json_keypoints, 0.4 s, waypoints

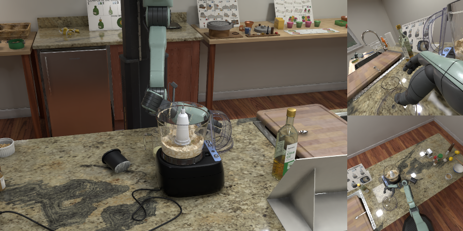R 638 -25 145, -20 79 -57, 97 25 0, 76, tips 19 9 148, 31 103 150, 9 103 150, -13 49 80. Base. Camera 1835 -788 873, -80 40 -44, 44 90 1
{"arm": {"points": [661.8, -119.9, 214.2, 591.3, -36.6, 145.2, 683.9, -12.7, 145.6], "thumb": [19.3, 8.6, 148.3], "index": [30.6, 103.5, 150.2], "middle": [8.5, 103.1, 149.6], "ring": [-13.3, 48.7, 79.7]}, "base": [0.0, 0.0, 0.000]}

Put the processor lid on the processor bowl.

{"arm": {"points": [658.6, -106.6, 206.0, 588.4, -23.4, 136.6, 680.8, 0.2, 136.9], "thumb": [19.3, 9.0, 148.3], "index": [30.5, 103.1, 150.2], "middle": [8.5, 103.2, 149.6], "ring": [-13.3, 48.7, 79.8]}}
